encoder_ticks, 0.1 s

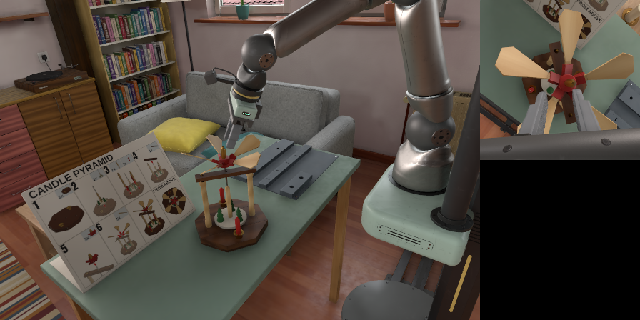R joints -41 13 11 102 -19 48 16, 414 387 289, 36 13 -93, 69 -71 16, 31. Torso joints 479. Base. Camera -89 950 642, 57 -67 -48, -79 -61 -7
1581,2192,2175,3203,1836,2596,2228,31,479,0,0,2048

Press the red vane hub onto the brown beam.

1657,2164,2185,3245,1962,2515,2123,31,479,0,0,2048
